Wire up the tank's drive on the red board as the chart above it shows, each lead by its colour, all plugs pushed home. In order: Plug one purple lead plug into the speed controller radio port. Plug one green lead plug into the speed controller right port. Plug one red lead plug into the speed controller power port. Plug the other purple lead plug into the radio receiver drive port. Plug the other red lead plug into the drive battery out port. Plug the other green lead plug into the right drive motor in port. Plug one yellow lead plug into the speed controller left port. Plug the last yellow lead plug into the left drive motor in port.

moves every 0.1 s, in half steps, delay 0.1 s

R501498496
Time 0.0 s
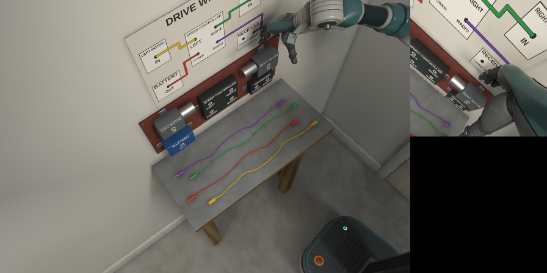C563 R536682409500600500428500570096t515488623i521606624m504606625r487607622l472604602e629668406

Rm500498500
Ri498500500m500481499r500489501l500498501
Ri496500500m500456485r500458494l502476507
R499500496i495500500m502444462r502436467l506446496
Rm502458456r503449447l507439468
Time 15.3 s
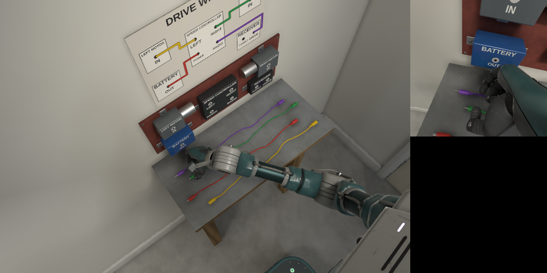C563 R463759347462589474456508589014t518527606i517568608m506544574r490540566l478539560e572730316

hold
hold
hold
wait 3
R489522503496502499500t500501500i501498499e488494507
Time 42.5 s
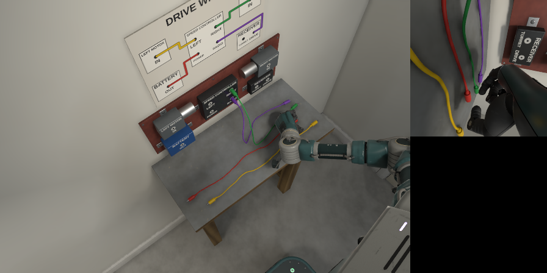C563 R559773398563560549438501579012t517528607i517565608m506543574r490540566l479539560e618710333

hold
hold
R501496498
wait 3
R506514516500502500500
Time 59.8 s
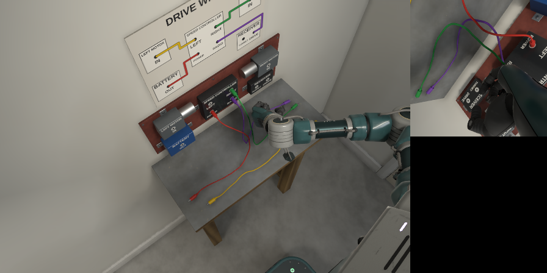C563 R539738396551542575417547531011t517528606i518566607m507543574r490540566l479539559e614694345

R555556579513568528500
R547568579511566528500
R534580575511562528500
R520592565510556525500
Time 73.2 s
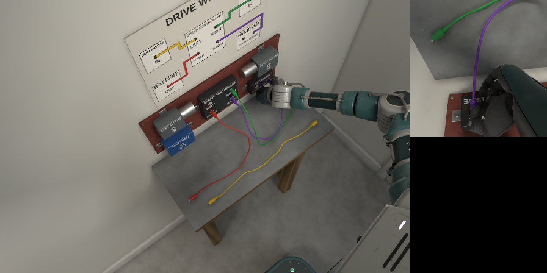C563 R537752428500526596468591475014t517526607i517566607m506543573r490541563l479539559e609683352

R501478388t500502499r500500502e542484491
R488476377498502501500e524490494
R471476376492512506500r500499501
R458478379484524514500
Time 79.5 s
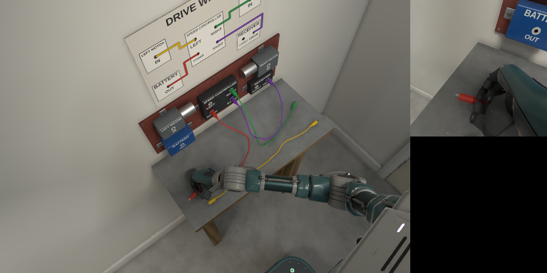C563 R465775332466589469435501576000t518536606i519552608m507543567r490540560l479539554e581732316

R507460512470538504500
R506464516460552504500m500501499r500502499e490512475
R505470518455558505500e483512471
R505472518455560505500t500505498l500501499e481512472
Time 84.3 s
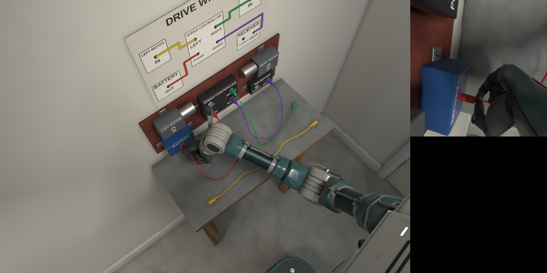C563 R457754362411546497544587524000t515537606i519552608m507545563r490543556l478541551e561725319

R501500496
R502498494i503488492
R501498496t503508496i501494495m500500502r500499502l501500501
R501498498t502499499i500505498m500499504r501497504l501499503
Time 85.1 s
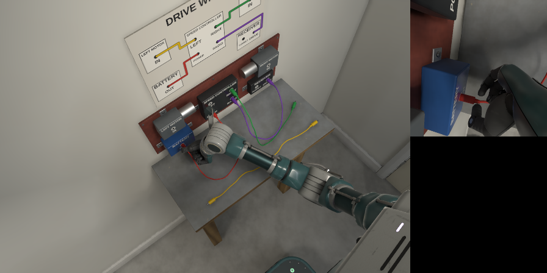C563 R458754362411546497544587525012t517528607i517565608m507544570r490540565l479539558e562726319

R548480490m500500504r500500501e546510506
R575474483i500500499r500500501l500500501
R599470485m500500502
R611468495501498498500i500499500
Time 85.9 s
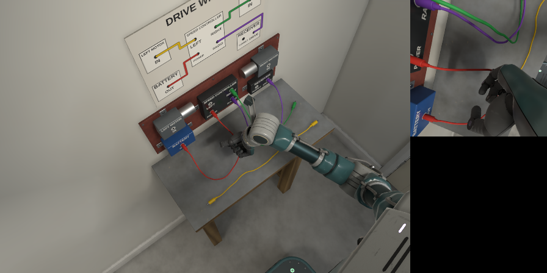C563 R499744364418556488548578541012t517528607i517566608m506544574r490540566l478539559e596725325

R597484539532444459500
R587488538532442459500
R579490538532442459500
R575494539534444459500
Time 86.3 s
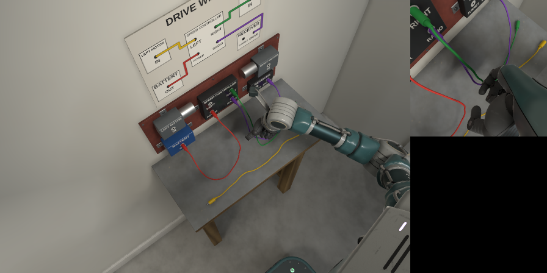C563 R519742373447581475541550576012t517528607i517566608m506544574r490540566l478539559e609713334

R570498540534444459500
R566500539531444461500
R564504540531444461500
R561506541534442459500e543450510
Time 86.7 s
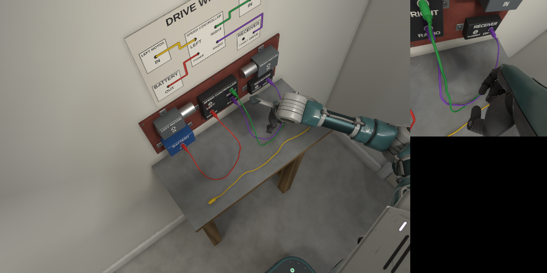C563 R534743381478596480519524595012t517528607i517566608m506544574r490540566l478539559e616705338

R557508542534442459500
R555510542533444461500
R553516543531444461500
R551520543532444459500
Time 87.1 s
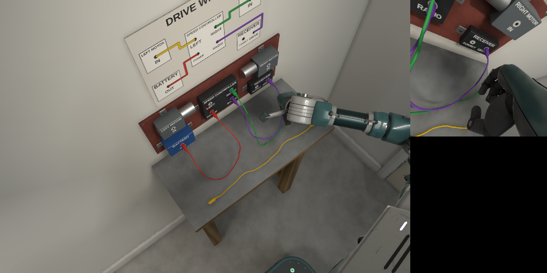C563 R549746393515599506474498597012t517528607i517566608m506544574r490540566l478539559e627694339

R546528544534444459500
R544534545533444461500
R539540548533444461500
R535550549533442461500
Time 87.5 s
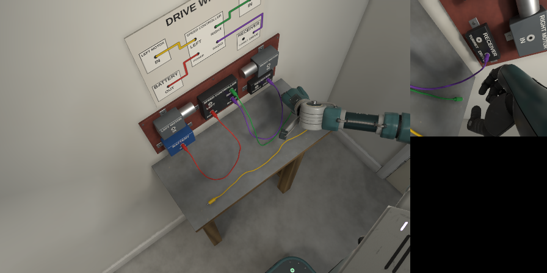C563 R559753405533585540435490575012t517528607i517566608m506544574r490540566l478539559e633690337

R524566548533444463500
R515578543530446465500
R504576532524456471500
R496562522518470480500e476534498
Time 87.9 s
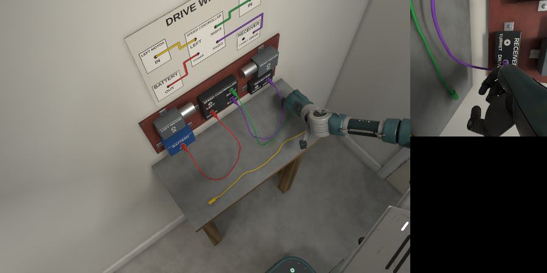C563 R563767416532565569410498543012t517528607i517566608m506544574r490540566l478539559e632695335

R494536509509486490500
hold
hold
R501498498500500500500
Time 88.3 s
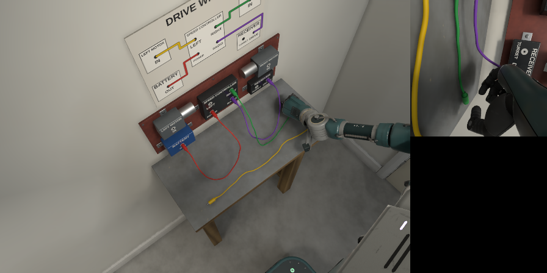C563 R562772418530560574407500537012t517528607i517566608m506544574r490540566l478539559e629697335

R501498498
hold
hold
hold
R500516516500502500500
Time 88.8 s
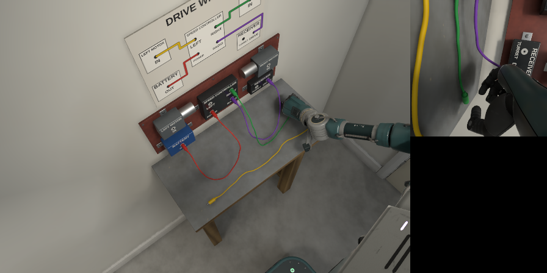C563 R562772418530560574407501537012t517528607i517566608m506544574r490540566l478539559e629697335

R500532531500506500500
R498536524
R497530510
R501516498502500501500
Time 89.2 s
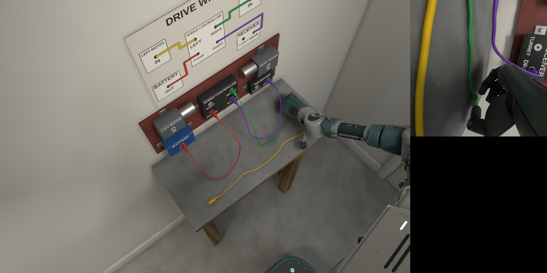C563 R562779423532561573408501540012t517528607i517566608m506544574r490540566l478539559e624702335

R501504496
hold
Rt501500500
hold
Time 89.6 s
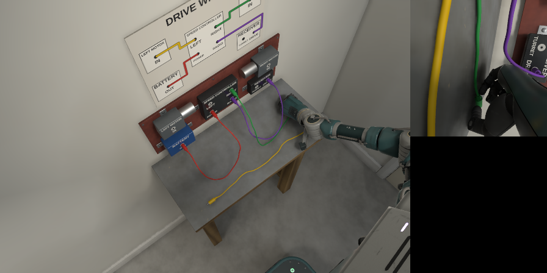C563 R562780423532560573408500540012t517528606i517566608m506544574r490540566l478539559e623704335

hold
R501500496t501504500i501495500
R501498496t501505500
Ri501495500
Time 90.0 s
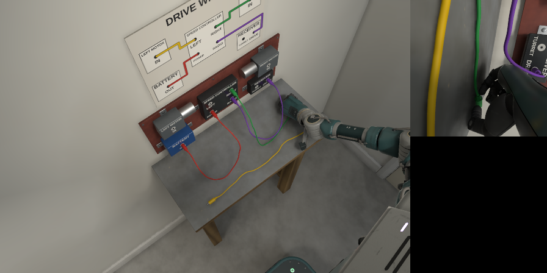C563 R562780423532560573408500540008t517531606i518563608m506544574r490540566l478539559e623704335

R501500498i500495500
Ri500495500
Rt500502500i501495500
Rt500499500
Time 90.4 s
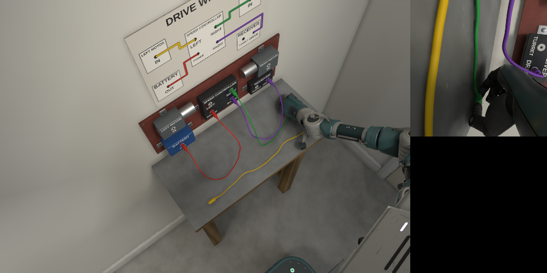C563 R562779423532560573408500540003t517533606i518559608m506544574r490540566l478539559e623704335

Rt501502499i501496498m500500499r500500499
R503494495t501506497i501493496m500500497r500500497l501500497
R503486495t501510495i502491494
R501474496t500507497i501493496m500500497r500500497
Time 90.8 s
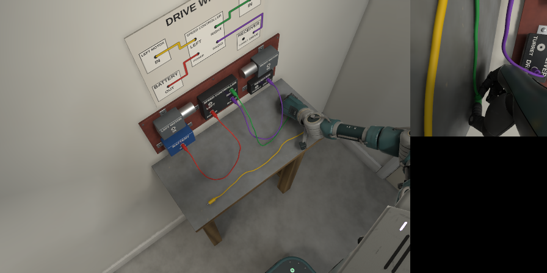C563 R562778423532560573408500540002t518534606i519557608m506544572r490540564l479539557e624703335

R497468497t500505498i501494497m500500497r500500497l501500498
R499476498t500504499i500495498m500500497l500500498
Rt500504498m500500497r500500497l500500498
Rm500500497r500500497l500500498
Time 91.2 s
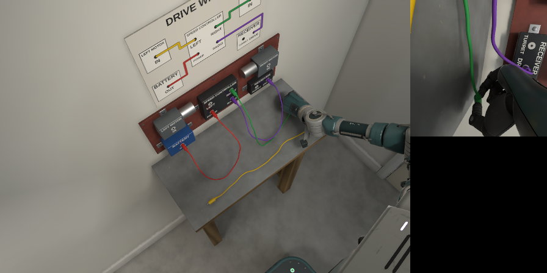C563 R562774423532560573408500540002t518534606i518557608m507544568r490540561l479539555e626700336

Ri501495497m500500497l500501498
hold
Rm500500497r500501498l500501498
R501488490
R507464473m500501498r500501499l500501499
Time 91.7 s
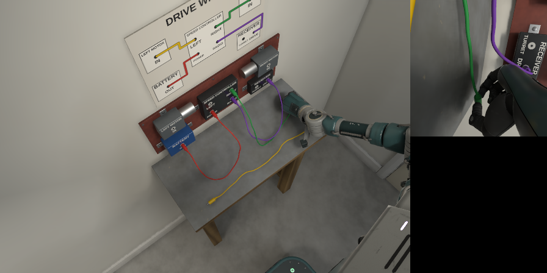C563 R562774423532560573408500540002t518534606i518557608m507544564r490541558l478541552e626700336

R508434461502496494500m500501500r499502499
R493406457502484478500
R475394460503470459500t500505498i501494497
R463398467506460446500t500506497i501493496
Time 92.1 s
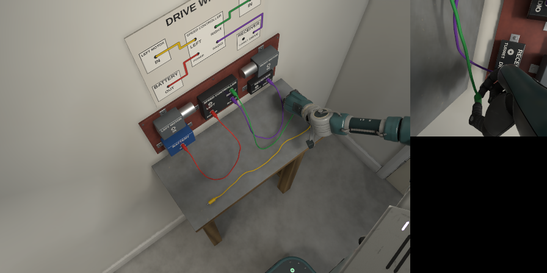C563 R561756415532554578405514529002t518534606i518557608m507545564r490543556l478541551e634687337

R459408475506454438500t500507497i501492496m500500499
R458416480507452434500
R458420487507452436500t501508496i502491495
R455424490505454435500
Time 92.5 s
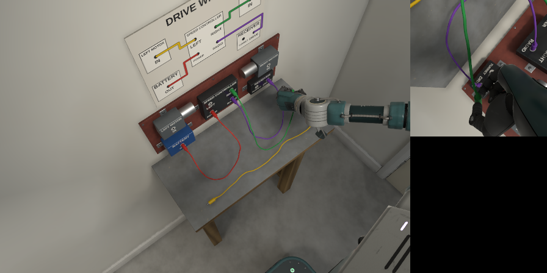C563 R552737411523536591417556499002t518534606i518557609m507545563r490543556l478541551e632678342

R451428497505454435500r500501499
R445434504507452436500
R444444514507456442500
R451464522504466454500e444488531
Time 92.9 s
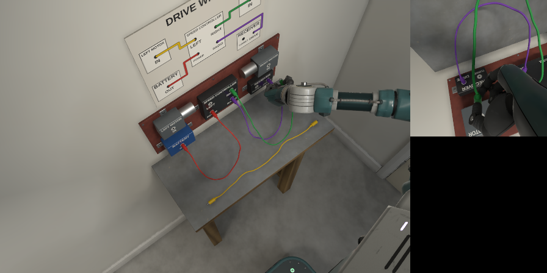C563 R540722413504524597455587480002t518534606i519557609m507545563r490543556l478541551e623675348

R465482522503478468500
R482492512
Rt500506497i501493496l500501499
R501498496502498501500t500503499i501495498
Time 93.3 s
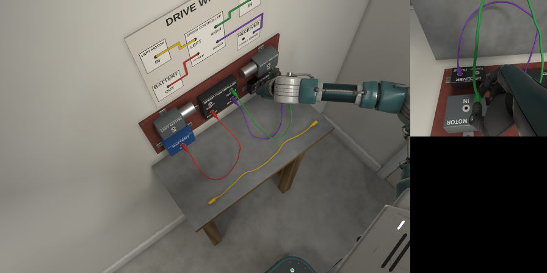C563 R535720416498523597470593477002t518534606i519557609m507545563r490543556l478542551e617674351

Rm500500501r500499501l501500500
R499498496500500500500l501499501
R499498498i500495497m500500502l501499502
hold
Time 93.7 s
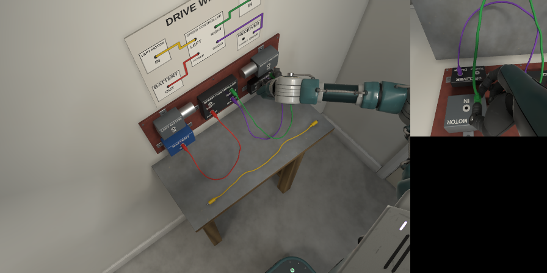C563 R535720416498523597470593478002t518534606i519557609m507545564r490542557l478541551e617674351

hold
hold
hold
R501500498
R506504510
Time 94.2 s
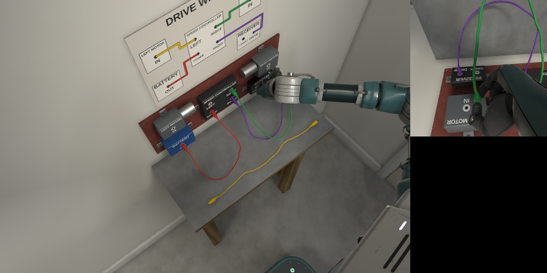C563 R535720416498523597470593478003t518534607i518557609m507545565r490542557l478541552e617674351

R513510522499502498500
R513512530497502497500
R504510532497502497500
R495504526
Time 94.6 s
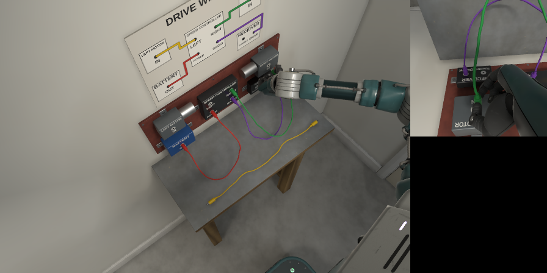C563 R537723423499525597471593476003t518534607i518557609m507545565r490542557l478541552e615674352

R491500518
R491498510
R492498506
R495498503
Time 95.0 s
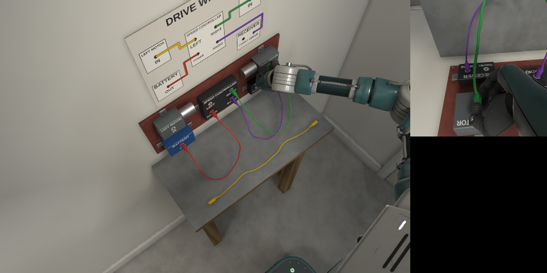C563 R535723426500525597471593476003t518534607i518557609m507545565r490542557l478541552e612675353

Rt500504498r500500501
Rt500505498i501494497r500501500
Rt500506497m500500499l500500499
Rt500507497i502493496r500501498
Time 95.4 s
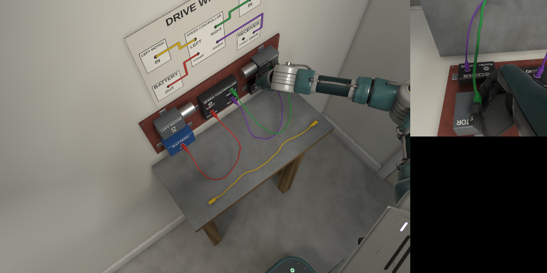C563 R535723427500525597471593476002t518534606i518557608m507545565r490543557l478541552e612675353

Rt500511495i502489494r500500499
R498498499t501518490i504483489r500499500
R498498501t502522486i505479485
R493498504i505479485
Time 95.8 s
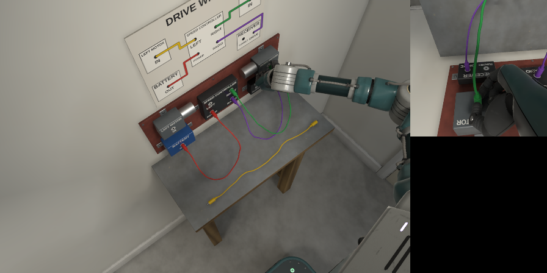C563 R535723427500525597471593476002t518534606i518557608m507545564r490543557l478541551e612675353

R490498508m500500499r500501499
R489496510
R489496510t500514493i503486492
R495498505t499502499i500497499m500500501r500499500
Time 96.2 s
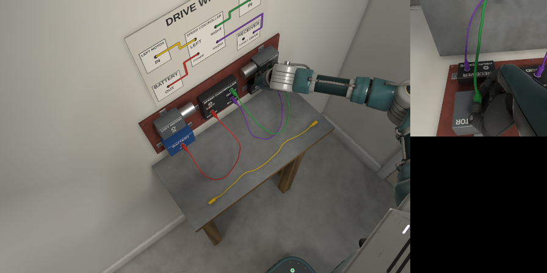C563 R534723427500525597472593476002t520534606i518557608m507545563r490543556l478541551e610675353

R502498499t499499500i500501500m500500501r500499501
R509498490t499498500i500502500
R514498479t500497501i500502500
R518498472t500497501i500502500
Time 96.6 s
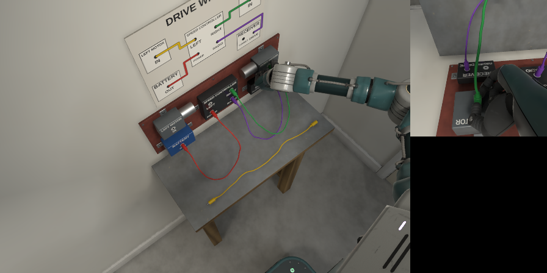C563 R535723426499525597471593476005t519532606i518559608m507545564r490542557l478541551e613675353

R517496474t499494500i499507499m500499503r500500502l500499501
R509496484t499497499m500499506r500499504l501497503
Rm500499507l501498505
Rt499501500i500501500m500500506
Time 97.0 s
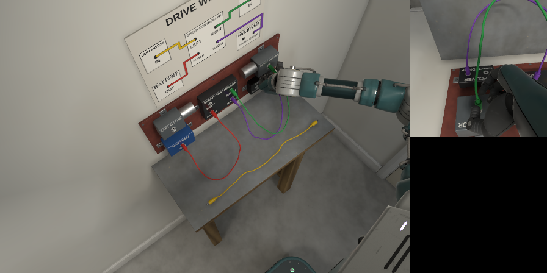C563 R538723423500525597471593476012t518528606i517566608m507544569r490541560l479539554e616674352

R499500498m500500504r500500502l500500503
Rt499504500i500496500m500500503r500499505l500500504
R501500496t500505500i501495500
R501500496
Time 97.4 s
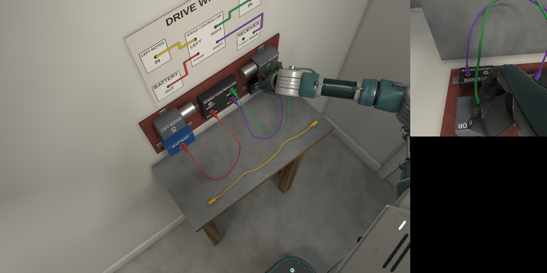C563 R538723423500525597471593476009t517530606i518564608m507543574r490540564l479539558e616674352

Ri500495500
Ri500495500
Rt500502500i500495500
Rt500503500i501495500
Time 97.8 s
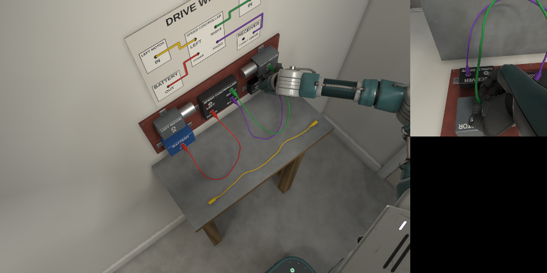C563 R538724423500525597471593476002t518534606i518557608m507543574r490540566l479539560e616674351

R499500498t500503500i501495500
R498498499t500503500i501495500
R496498501t500499500i500499500
R493496504t500504497i500495497m500500499r500500499l500500499
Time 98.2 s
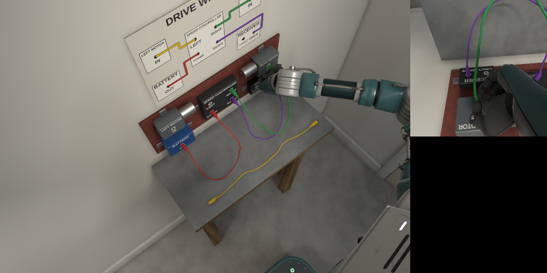C563 R538724423500525597471593476000t518535607i519554609m507544574r490540566l479539560e616675352

R490496506t501509495i502491494m500500497r500500497l501500497
R490494508t501513493i503487492
R489496510m500500497r500500497l501501497
R489498511m500500497r500500497l501501497
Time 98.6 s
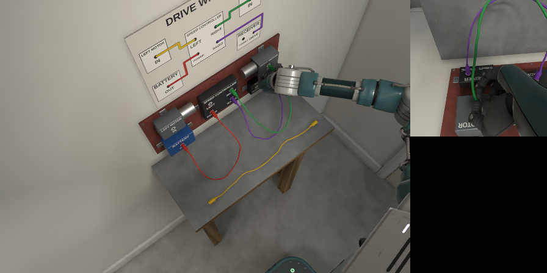C563 R538723424500525597471593476000t519536605i521554608m507544571r490540563l479539557e614675352

R486496513m500500497
R486496513m500500497r500500497l500500498
Rm500500497r500500497l500500498
hold
